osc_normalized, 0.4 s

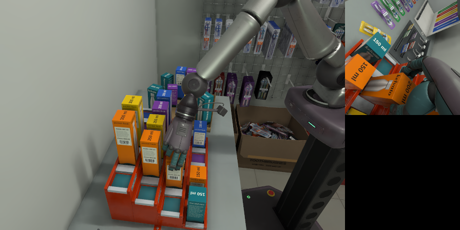R 622 96 181, 21 -17 -96, 33 94 -9, 48, tips 15 14 125, 24 77 126, 6 77 126, -10 42 56, -22 42 51. Base. Camera 731 596 721, -16 -80 -59, -98 18 1

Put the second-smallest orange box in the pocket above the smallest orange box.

[-0.004, 0.000, 0.146, 0.019, 0.033, 0.000, -0.47, -0.002, -0.110, 0.004, 0.002, 0.095, 0.003, 0.001, 0.094, 0.000, 0.003, -0.009, 0.012, 0.001, -0.013, 0.013, 0.000, 0.000, 0.000]
